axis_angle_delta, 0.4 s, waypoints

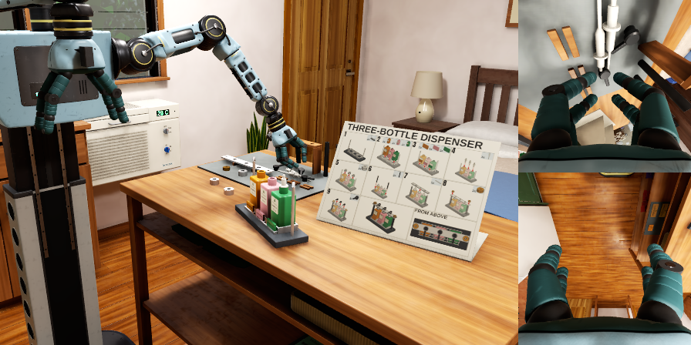R 555 -125 383, 0 0 -100, 0 100 0, 112, tips 19 -66 131, 19 66 131, -19 66 131, -19 -66 131. L 270 721 75, 38 30 -87, 8 93 36, 22, tips 18 19 131, 19 -19 131, -19 -19 131, -19 19 131. Base. Camera 1355 -444 548, -70 64 -31, 67 74 1

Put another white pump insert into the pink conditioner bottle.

right position: 0.0 0.0 0.0
left position: 0.8 0.8 -4.2; rotation: 0.22 -0.66 -0.72 0.7; gripper: 2.1; thumb: 0.0 0.0 0.0; index: 0.0 0.0 0.0; middle: 0.0 0.0 0.0; ring: 0.0 -0.1 0.0
base: 0.0 0.0 0.0
